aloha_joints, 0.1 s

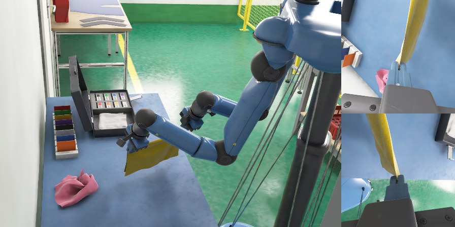R joints -56 10 107 -28 -108 -18, 403 78 172, 43 -16 -89, 79 -42 46, 2. L joints 23 9 109 23 -101 -133, 524 309 172, 37 -26 -89, -79 42 -45, 2. Torso joints 745. Base. Camera -99 1463 1102, 33 -80 -50, -91 -42 8
[0.395, 0.152, 1.905, 0.399, -1.770, -2.328, 0.02, -0.969, 0.178, 1.869, -0.488, -1.888, -0.318, 0.02, 0.745, 0.000, 0.000, 0.000]

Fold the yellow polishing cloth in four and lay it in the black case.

[0.395, 0.152, 1.906, 0.399, -1.770, -2.328, 0.04, -0.970, 0.178, 1.869, -0.489, -1.889, -0.317, 0.04, 0.745, 0.000, 0.000, 0.000]
